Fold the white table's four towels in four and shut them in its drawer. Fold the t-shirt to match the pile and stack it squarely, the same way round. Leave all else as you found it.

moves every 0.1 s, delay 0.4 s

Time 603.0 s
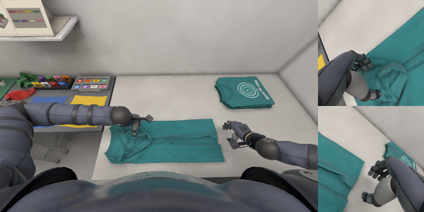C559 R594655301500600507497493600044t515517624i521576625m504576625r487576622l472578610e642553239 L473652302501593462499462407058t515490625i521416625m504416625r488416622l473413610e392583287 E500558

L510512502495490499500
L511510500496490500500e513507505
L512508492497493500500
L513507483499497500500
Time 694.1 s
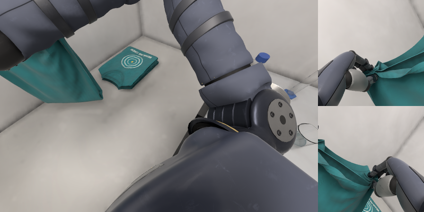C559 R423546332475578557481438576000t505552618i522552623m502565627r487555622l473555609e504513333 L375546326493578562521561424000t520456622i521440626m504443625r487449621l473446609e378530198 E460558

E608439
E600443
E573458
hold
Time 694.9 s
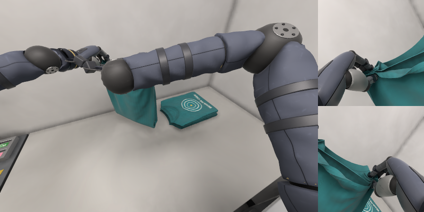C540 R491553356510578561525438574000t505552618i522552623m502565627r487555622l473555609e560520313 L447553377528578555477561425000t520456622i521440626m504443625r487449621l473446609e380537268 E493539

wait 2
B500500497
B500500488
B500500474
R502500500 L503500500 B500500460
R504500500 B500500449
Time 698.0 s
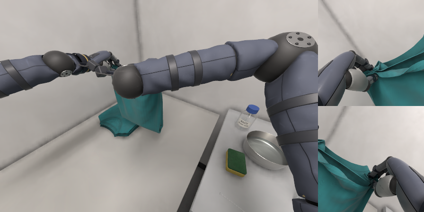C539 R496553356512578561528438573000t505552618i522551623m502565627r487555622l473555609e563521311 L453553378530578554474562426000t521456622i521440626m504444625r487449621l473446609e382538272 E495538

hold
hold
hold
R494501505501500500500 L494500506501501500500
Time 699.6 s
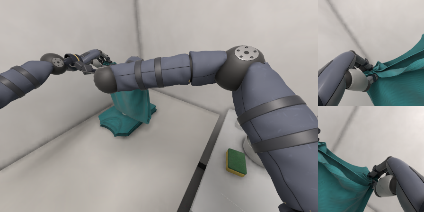C539 R476555373511573567529433568000t505552618i522551623m502565627r487555622l473555609e544527313 L435555398536572559470569434000t521456622i521440626m504444625r487449621l473446609e385552280 E495538

R487501511503500500500 L488501513503501500500
R494500505 L494499506
hold
L500498499500500501500
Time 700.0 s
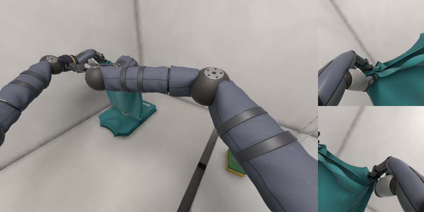C539 R465557382511571570530431566000t505552618i522551623m502565627r487555622l473555609e532540313 L424557409541568561468573440000t521456622i521440626m504444625r487449621l473446609e394561289 E495538

Rm503481492
hold
hold
Rr500498499
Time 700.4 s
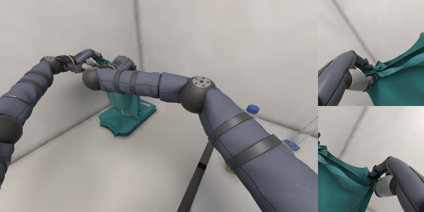C539 R461557386511569572530429564000t505552618i522551623m502565627r487555622l473555609e527544312 L421557412542566562467575442000t521455622i521440626m504444625r487449621l473446609e399561293 E495538

hold
hold
hold
hold
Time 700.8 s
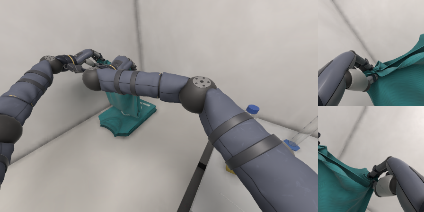C539 R461557386511569572530429564000t506552618i522551623m505566628r487555622l473555609e527544312 L421557412541567562467574442000t521455622i521440626m504444625r487449621l473446609e399561293 E495538

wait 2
E501499
E516493
E537483
E553476
E548478
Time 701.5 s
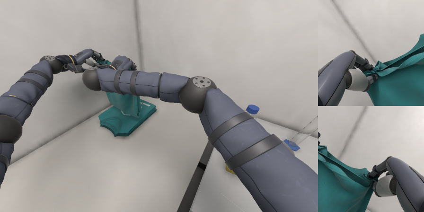C539 R461557386511569572530429564000t506552618i522551623m505566628r487555622l473555609e527544312 L421557412541567562467574442000t521455622i521440626m504444625r487449621l473446609e399561294 E495538

hold
hold
hold
hold
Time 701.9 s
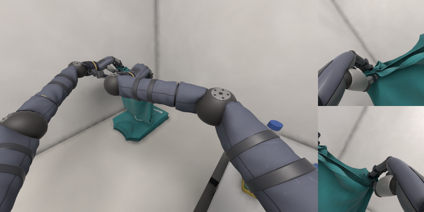C535 R486559390521569569539429559000t506552618i522551623m505566628r487555622l473555609e540545307 L450559422550567555458574448000t521455622i521440626m504444625r487449621l473446609e410562308 E504534

hold
hold
hold
R517500514502501499500e508506502 L518500514505495498500
R534500529504501497500e515514505 L535501528510490496500
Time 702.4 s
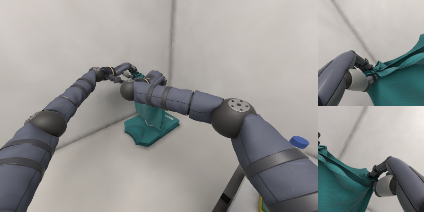C533 R498560391526569568543429556000t506552618i522551623m505566628r487555622l473555609e545546304 L464560425554567551455574451000t521455622i521440626m504444625r487449621l473446609e417563315 E508532

R541501534504501497500e516512504 L542502532510489497500
R539501532504501497500e514507501 L538500531508489498500
R527512521502500499500e511509502 L527512521506490499500
R511533509499500501500e507524502 L512534508502493501500
R501549502497499503500e505533503 L500550502498496503500
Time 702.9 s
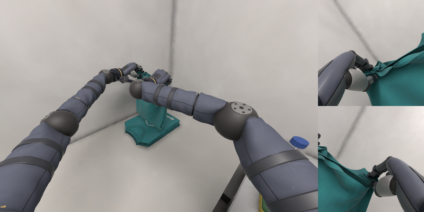C533 R507560399529566569542426553000t506552618i522551623m505566628r487555622l473555609e549549306 L474560434551560562462580454000t521455622i521440626m504444625r487449621l473446609e425565318 E508532

R498554500497497504500 L497554500497498503500
R499549499496496505500 L498549499496498503500
R500540496496496506500 L499540496496497505500
R499525495497497505500 L499524495497498504500
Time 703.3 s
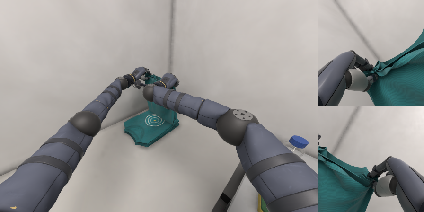C533 R515569407529565570542426552000t506553618i522551623m505566628r487555622l473555609e552555307 L482569442543556570467582454000t521455622i521440626m504444625r487449621l473446609e441567321 E508532

R498510497 L497510497
hold
R500500500
hold
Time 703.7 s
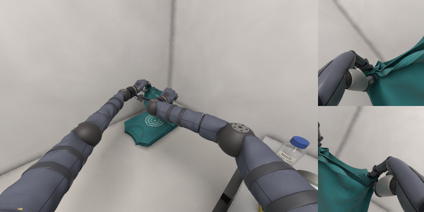C533 R515590406520571567544432559000t506552618i522551623m505566628r487555622l473555609e556567307 L481590440537563568464577448000t521455622i521440626m504444625r487449621l473446609e439577319 E508532

L501499500
hold
hold
hold
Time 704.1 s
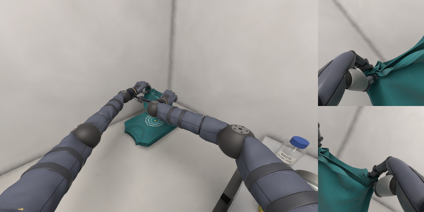C533 R514591406519572567544433559000t506552618i522551623m505566628r487555622l473555609e557568307 L481591440537564568464577448000t521455622i521440626m504444625r487449621l473446609e439579319 E508532

hold
R497503496499500501500 L497503497499501501500
R493508493498500501500 L492508494497502501500
R489512490497500502500 L488513492496504501500
R486515489496500503500e495504499 L486515489495505501500
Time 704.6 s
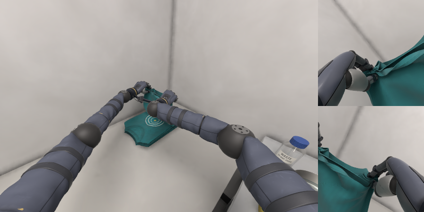C533 R515591406519572567544433559000t506552618i522551623m505566628r487555622l473555609e557568307 L481591440537564568463577448000t521455622i521440626m504444625r487449621l473446609e439579319 E508532

R486516488495500503500e495502499 L485516488494505502500
R487516488495500503500 L485516488494506502500
R487516487496500504500 L485516488494506502500
R486516487496500504500 L485517488494506502500
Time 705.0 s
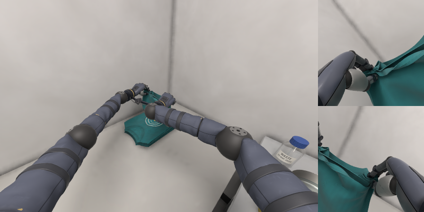C533 R511595402518575564546436562000t506552618i522551623m505566628r487555622l473555609e556570307 L478595437539567563460574446000t521455622i521440626m504444625r487449621l473446609e435580318 E508532

R486516488496500503500 L485517488494506502500
R487516488496500503500 L485517488494505501500
R487516488495500503500 L485517488494505502500
R487515488495500503500 L486516489495506502500
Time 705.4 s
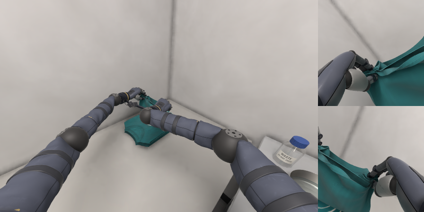C533 R505602397513580559549443566000t506552618i522551623m505566628r487555622l473555609e553572306 L471602432541574554453568443000t521455622i521440626m504444625r487449621l473446609e428581316 E508532

R490512490497500503500 L489512491496505501500
R493509493498500502500 L493508493497503501500
hold
R499501499 L499501499
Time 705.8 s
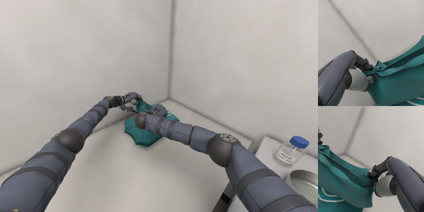C533 R499610391510584553551450569000t506552618i522551623m505566628r487555622l473555609e550576305 L465610426543579544447562442000t521455622i521440626m504444625r487449621l473446609e425582315 E508532

hold
hold
hold
hold
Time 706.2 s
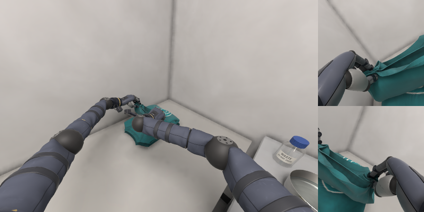C533 R496613389508585551553453571000t506552618i522551623m505566628r487555622l473555609e549578305 L462613424544581540444559442000t521455622i521440626m504444625r487449621l473446609e424582315 E508532

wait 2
R497502497499500501500 L497502497499501501500
R494504493 L493504494498501501500e491498498
R490507490498499501500 L489507491497501502500e486499496
R487509489497499502500 L488509490497501502500e486501495
R487510489497499502500 L488511489497501502500
R488511489498499502500 L487511489497501503500
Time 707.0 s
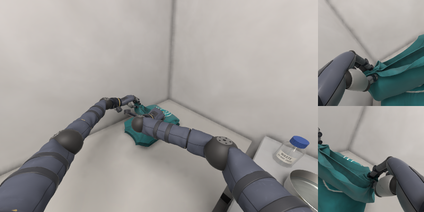C533 R495614388507586551553454571000t506552618i522551623m505566628r487555622l473555609e548578305 L462614423544581538443558441000t521455622i521440626m504444624r487449621l473446609e424582314 E508532

R488512488498499502500 L488512489496502503500
R488512489497499502500 L488511490496502503500
R489511490497498502500 L488511490497501503500
R489512490497498502500e496503499 L489512490497501503500
